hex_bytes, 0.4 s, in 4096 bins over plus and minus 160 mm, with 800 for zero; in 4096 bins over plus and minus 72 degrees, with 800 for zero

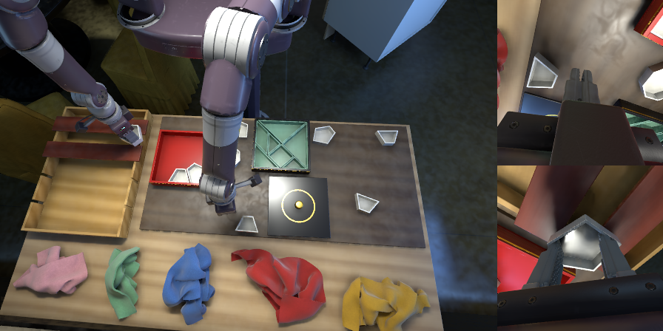R -421 756 390, 0 100 0, -66 0 75, 48. L -86 744 153, -1 100 1, -16 -1 99, 4. Base. Camera 1645, -3 94 34, 100 3 0

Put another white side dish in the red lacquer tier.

7FC7FC7FE8008008006C35E95558848017FE967ECF800800800
